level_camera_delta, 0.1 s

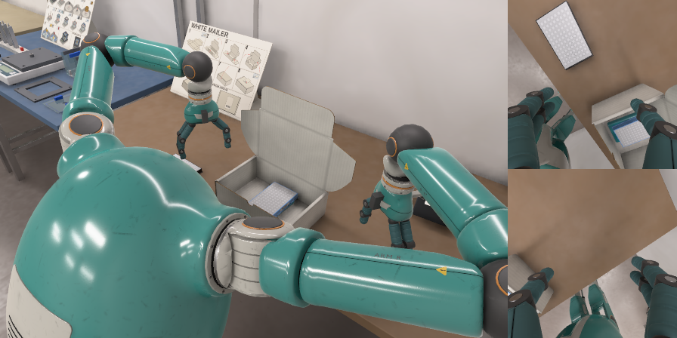R 269 589 538, 0 100 0, 28 0 -96, 113, tips 0 -66 146, 12 64 147, -12 64 147. L -128 591 873, 1 100 1, 94 -1 33, 112, tips 0 65 145, 12 -63 147, -12 -63 147. Base. Camera 1577, 1 60 80, 100 -1 0

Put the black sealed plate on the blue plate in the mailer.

R500500500500500500499t500501500i500501500m500500500 L475500517500482500501t500500500i500500500m500500500 B500500500
